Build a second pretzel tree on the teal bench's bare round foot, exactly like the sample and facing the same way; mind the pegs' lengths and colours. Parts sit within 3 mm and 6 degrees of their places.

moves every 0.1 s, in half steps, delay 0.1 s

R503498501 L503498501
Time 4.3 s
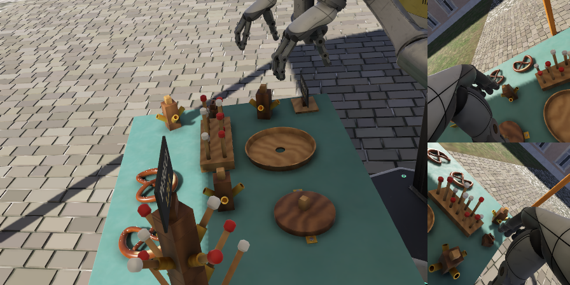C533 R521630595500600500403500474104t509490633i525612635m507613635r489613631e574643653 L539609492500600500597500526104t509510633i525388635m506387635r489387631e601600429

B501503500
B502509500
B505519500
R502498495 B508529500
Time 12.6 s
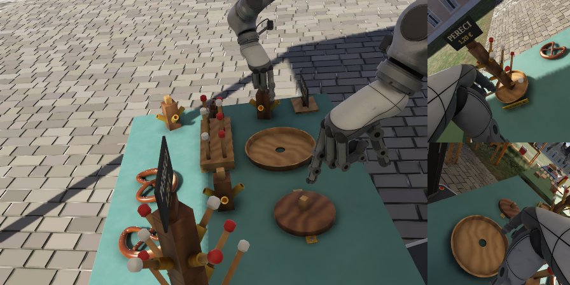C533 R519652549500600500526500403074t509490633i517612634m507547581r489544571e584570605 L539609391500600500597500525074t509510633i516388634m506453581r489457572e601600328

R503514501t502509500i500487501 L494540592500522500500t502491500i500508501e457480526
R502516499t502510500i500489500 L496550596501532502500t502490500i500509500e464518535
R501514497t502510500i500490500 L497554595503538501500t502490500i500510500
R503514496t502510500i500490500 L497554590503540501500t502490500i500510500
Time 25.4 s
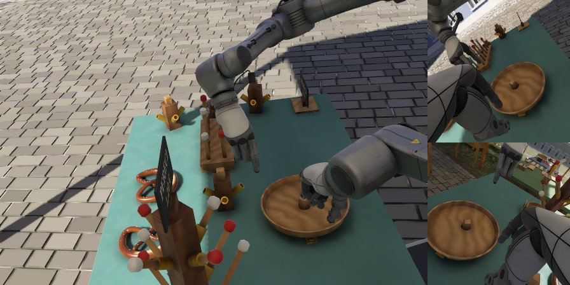C533 R501658473521598501514498401039t512513634i516589636m507547581r489544571e546602562 L536651413500600510534509406012t515469634i516429636m507453580r489456571e600582323

R410470480506512479500 L493418430513490498500
R422484482506510481500 L493418430514488497500
R452502488505508491500 L493422430513488496500
R480516496504504498500 L493424432512490497500
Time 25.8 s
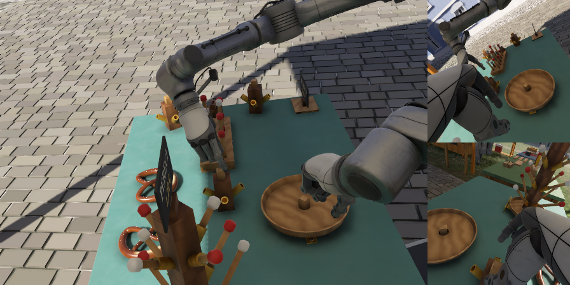C533 R484653469536593501505499400040t512512634i516590636m507547581r489544571e535597542 L535634399499598519542518411012t515469634i516429636m507453580r489456571e611571316

R499516503 L493422436512492497500e531470487
L494424438512492497500
L493432441510492497500
L493442445507494496500
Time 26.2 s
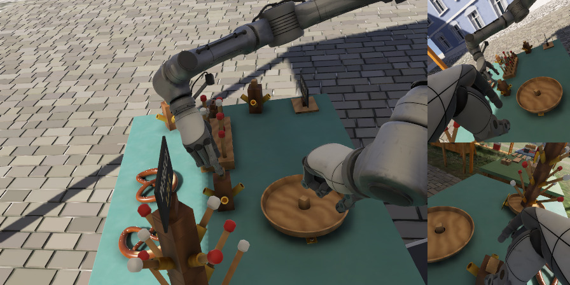C533 R483655469536593502505500400040t512512634i516590636m507547581r489544571e534598538 L533619386499596527548524416012t515469634i516429636m507453580r489456571e620564312

L496458460
R501498502 L497474475
L499488489
hold
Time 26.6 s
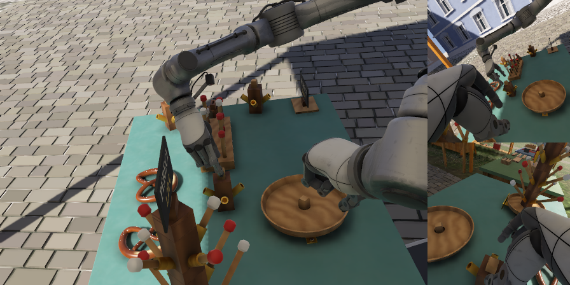C533 R483656469536593502504500400040t512512634i516590636m507547581r489544571e534598538 L532611378500595530550526417012t515469634i516429636m507453580r489456571e623562311

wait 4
R502498504 L502500504
hold
L502498504
hold
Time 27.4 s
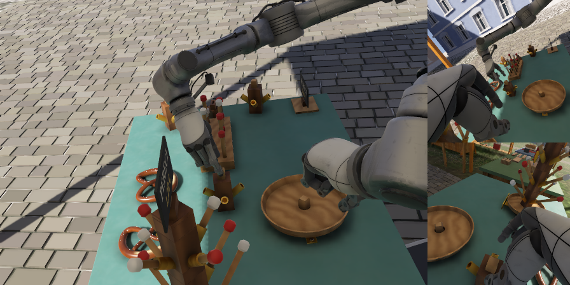C533 R482656469536593502504500400040t512512634i516590636m507547581r489544571e534598538 L532611378500596530550525417012t515469634i516429636m507453580r489456571e623562311

hold
R503516501
R503534501
R503546501e499514476
R503546501
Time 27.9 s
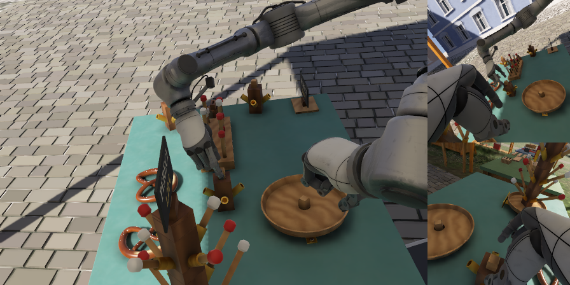C533 R482659469536593502505500400040t512512634i516590636m507547581r489544571e534599537 L532611378500596530550525417012t515469634i516429636m507453580r489456571e623562311

R502542504
R504536503
R503520501
hold
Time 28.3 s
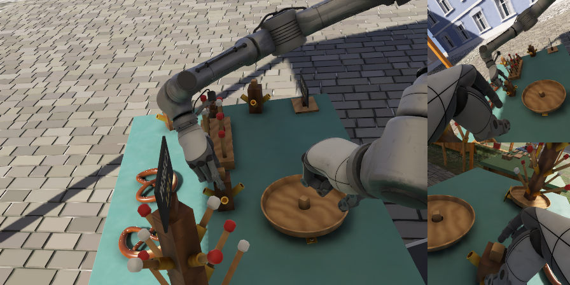C533 R483668469536593502505500400040t512512634i516590636m507547581r489544571e535602534 L532611378500596530550525417012t515469634i516429636m507453580r489456571e623562311

hold
Rt501503500i500499500
Rt501506501i500495500
hold
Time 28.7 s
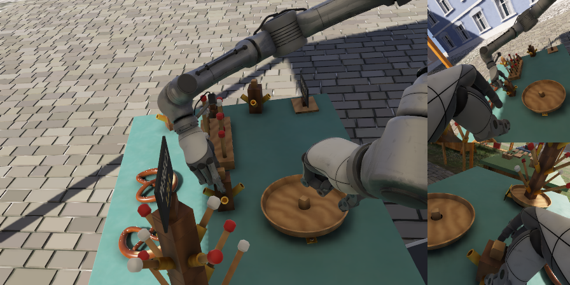C533 R482669469536593502505500400038t513514634i516589636m507547581r489544571e535603533 L532611378500596530550525417012t515469634i516429636m507453580r489456571e623562311

Rt500502500i500495500
Ri500495500
Rt500501500i500495500
Rt500502500i500495500
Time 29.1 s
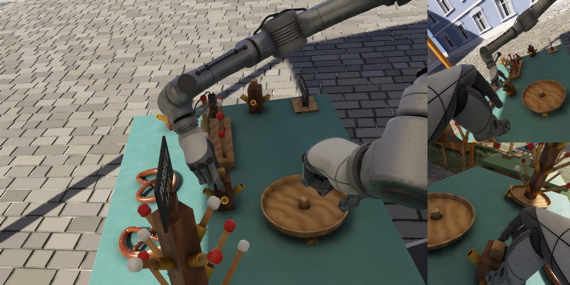C533 R482669469536593502505500400031t513517634i516582636m507547581r489544571e535603533 L532611378500596530550525417012t515469634i516429636m507453580r489456571e623562311

Rt501503500i500495500
Rt501504500i500495500
Rt501504500i500499500
Rt500501500i500498500
Rt500507499i501490498m500500498r500500499
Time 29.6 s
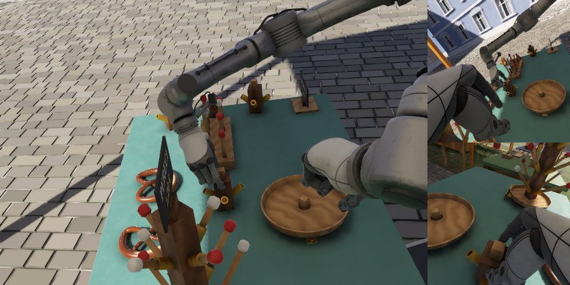C533 R482669469536593502504500400026t514520634i516578636m507547581r489544571e535603533 L532611378500596530550525417012t515469634i516429636m507453580r489456571e623562311

Rt501514497i502482496m500500496r500500497
Rt501520495i502478494
R504494503t501520496i502480495m500500497r500500497
R505478502t502521495i503479494m500500497r500500497
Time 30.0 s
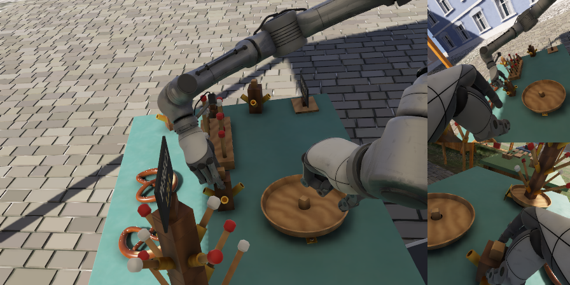C533 R482669469536593502505500400024t514521634i516576635m507547577r489544568e535603533 L532611378500596530550525417012t515469634i516429636m507453580r489456571e623562311

R509456500500498500500t501521495m500500497r500500497
R526434494498490501500t502521495m500500497r500500497
R550424484499478503500t501521495m500500497r500501497
R572432478499470503500t501521495m500500497r500501497e496478520
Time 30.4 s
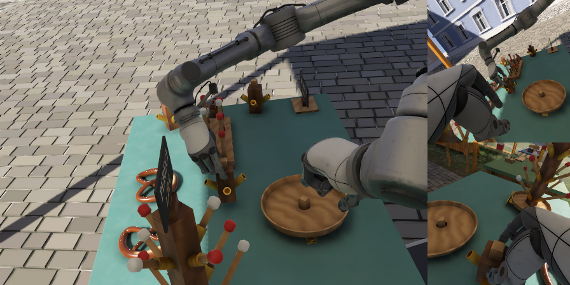C533 R486660468535594503509500400024t514522634i517576635m507548573r489544565e535601538 L532611378500596530550525417012t515469634i516429636m507453580r489456571e623562311

R584448472498464501500t501521495m500500497r500501497e498484510
R590464469500462500500t501521495m500500497e497494499
R591474471500462500500t501521495m500501497r500501498e496500491
R591480471499462498500t501521495
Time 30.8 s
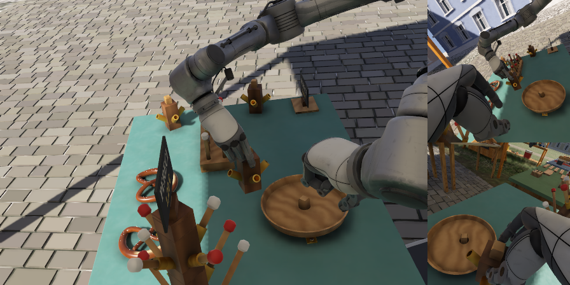C533 R500651463531594511531500405024t514522634i517576635m507548569r489545561e535597542 L532611378500596530550525417012t515469634i516429636m507453580r489456571e623562311

R591482471501460497500t501521495r500501499
R591488471501460497500t501521495
R588492470500462496500t501521495
R581508474502466495500t501521495
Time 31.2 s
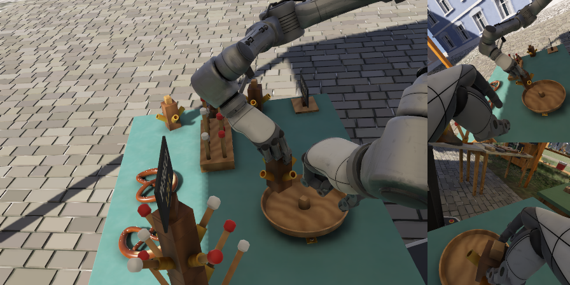C533 R520647457526594520558501419024t514522634i517576635m507549568r489546560e535598540 L532611378500596530550525417012t515469634i516429636m507453580r489456571e623562311

R569522477503472496500t501521495
R543528488501482497500t501521496
R519526497t501521496
R505516502t501521495
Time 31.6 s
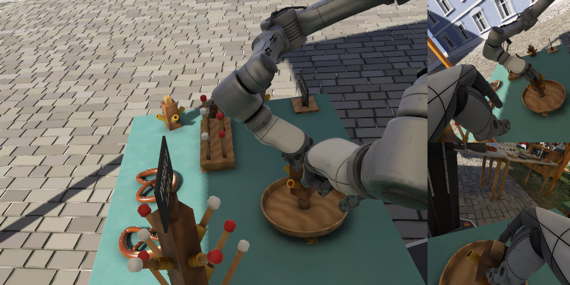C533 R532652453525593526571500430025t514521634i517576635m507549568r489546560e535602534 L532611378500596530550526417012t515469634i516429636m507453580r489456571e623562311

Rt502521495
R501498502500500500500t502521495
Rt502521495
Rt502521495
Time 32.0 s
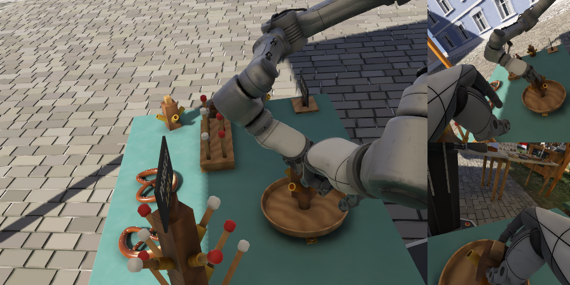C533 R532654453525593526571500430025t514522634i517576635m507549568r489546560e535603534 L532611378500596530550526417012t515469634i516429636m507453580r489456571e623562311

R500498500t502521495
R499500498503502501500t502521495
R500504500t502521495
R503506501t502521495
R503508501t502521495
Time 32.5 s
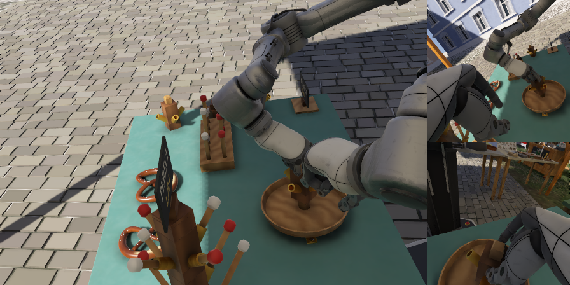C533 R532654452525593527571501429024t514522634i517576635m507549568r489546560e535603533 L532611378500596530550526417012t515469634i516429636m507453580r489456571e623562311

R501510502t502521495
R501510502t502521495
R503510501t502521495
R503508501t502521495
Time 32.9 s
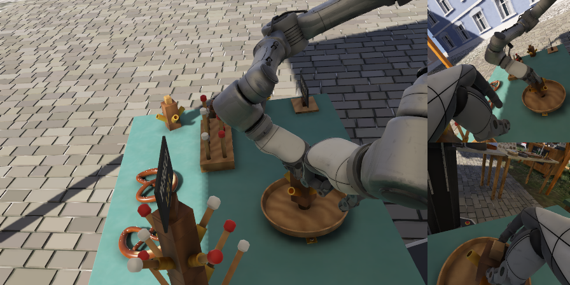C533 R532656452525593527571501429024t514522634i517576635m507549568r489546560e536604533 L532611378500596530550526417012t515469634i516429636m507453580r489456571e623562311

R502508504t502521495
R502504504t502521495
Rt502521495
Rt502521495
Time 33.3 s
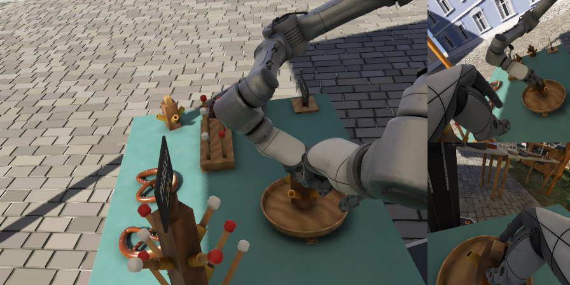C533 R532659452525593527571501429024t514522634i517576635m507549568r489546560e536605533 L532611378500596530550526417012t515469634i516429636m507453580r489456571e623562311

R501498502t502521495
R501500502t502521495
R501506502t502521495
R503512501t502521495
